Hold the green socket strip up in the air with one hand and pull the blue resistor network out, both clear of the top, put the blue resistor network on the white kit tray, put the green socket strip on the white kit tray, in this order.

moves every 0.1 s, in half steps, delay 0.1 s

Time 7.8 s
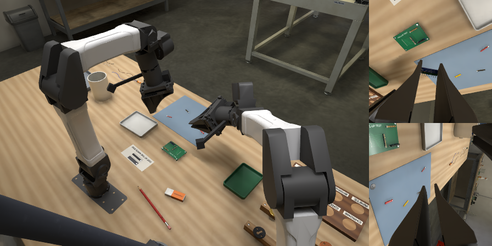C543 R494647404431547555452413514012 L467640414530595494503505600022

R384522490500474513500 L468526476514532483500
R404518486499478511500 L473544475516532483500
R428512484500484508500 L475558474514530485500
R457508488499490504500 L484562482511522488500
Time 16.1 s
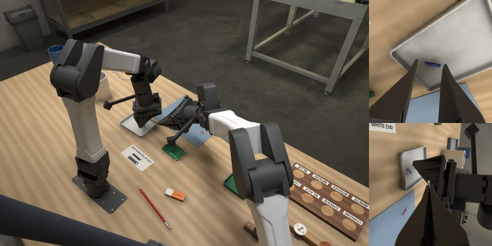C543 R469650410421540547458409507002 L452666431515599503491499600035

R455526489498492499500 L493404456501526483500
R473518494 L494416445502532479500
L494438439504534478500
L496470434505534475500
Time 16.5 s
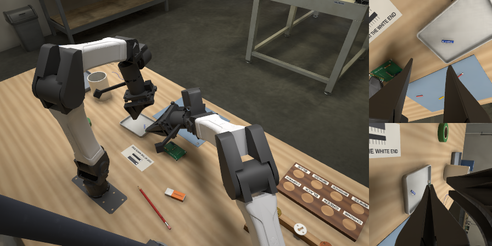C543 R461654408420541543457410507002 L451650423527596500509498600045

L500498433506534477500
L502528447505526482500
L503540468503516489500
L500532485
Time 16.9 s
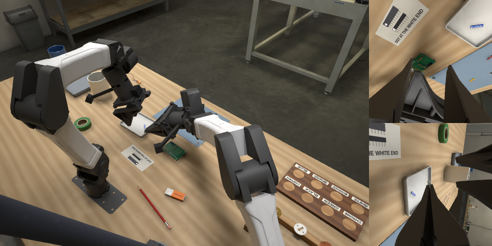C543 R461654408420541543458410507002 L450650411539592496528492596045

L501514496501502498500
hold
hold
hold
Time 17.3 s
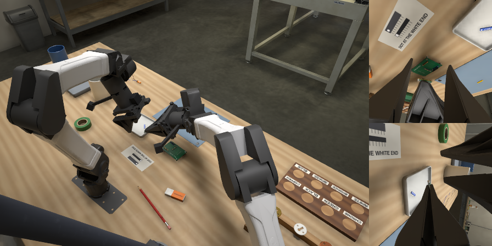C543 R461654408420541543458410507002 L451653410541591495529492595045

L521500494503500497492
L540500486505500496500
L541500485
L532502488504500499500
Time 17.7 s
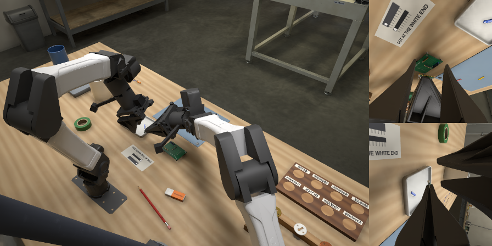C543 R461654408419541543457410507002 L456653408542591497529489595037

L519502492
hold
hold
hold
L506504500501500502500
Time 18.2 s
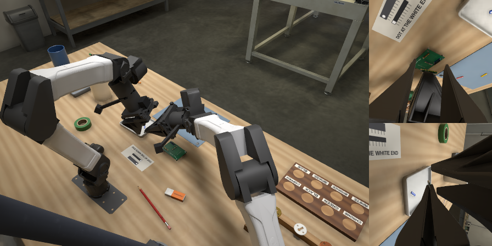C543 R461654408420541543458410507002 L459653407542591498529488595037

L514508498499500502500
L513508496
L510508497496500501500
L506504498
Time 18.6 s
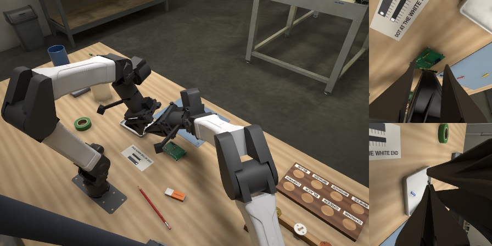C543 R461654408420541543458410507002 L461654407542591497529489595037

hold
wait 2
L501496498502502499500
L503492495504504499500
hold
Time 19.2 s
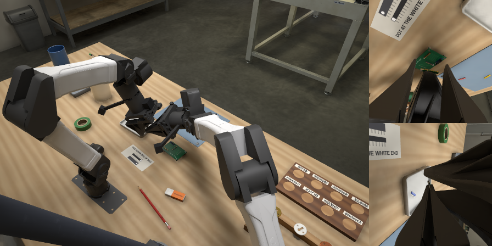C543 R461654408419541543458410507002 L461654406542591497530490595037

L501496498
hold
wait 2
L498500501500502500495
hold
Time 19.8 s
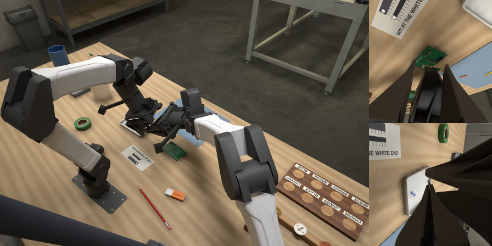C543 R461654408420541543458410507002 L462654406542591497531489594037

L499498498501500502495
hold
L500500500500500500495
hold
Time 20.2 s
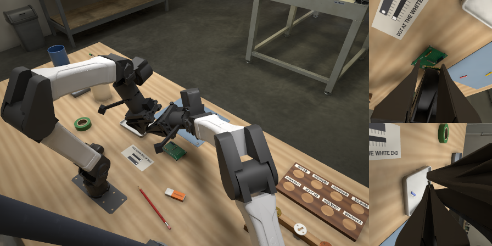C543 R461654408419541543458410507002 L461654406541591498531488594023

L501500496500502500495
hold
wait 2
R501504502500500500510
R501504502500500500509
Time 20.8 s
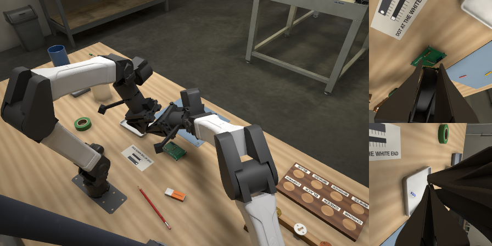C543 R461654408419541543458410507002 L462654406542591498532488594022

L501500496498500499500
hold
R499502504500502500500
hold
R505502503 L499500496
R512498498 L494502500
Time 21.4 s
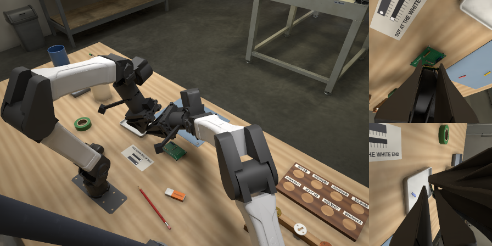C543 R462654408419541542458410507011 L461654407541591498531488594022

R522490489 L489506504
R539478484 L481510508
R551474482 L476508518499496504500
R554476484502506499500 L477500534499488509500
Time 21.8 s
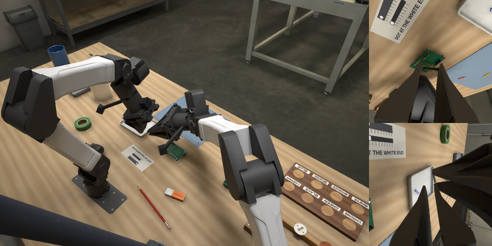C543 R468652405420542543457410508011 L458655409541591498531488594022

R557482480502508499540 L476494551498480513500
R563486474500510500540 L471494568497472518500
R568488469500512500540 L464502574498468520500
R570488462501512502530 L460510575496468520500
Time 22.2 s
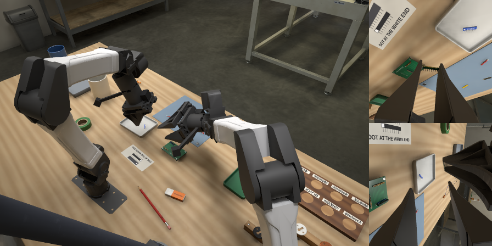C543 R480650400423542548458410511064 L453654421531595503516492598022

R562490464502512501500 L456520574496468520500
R549492470502510499500 L453530577496468520500
R530494480500506500500 L456534568497470518500
R514496490 L463530551498476513500
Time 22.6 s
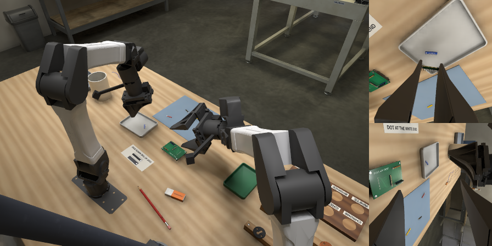C543 R490649395426542553459410513075 L444660435518598506496495600022

L475522533499486509500
hold
L495504506499496502500
R502494499 L499502502
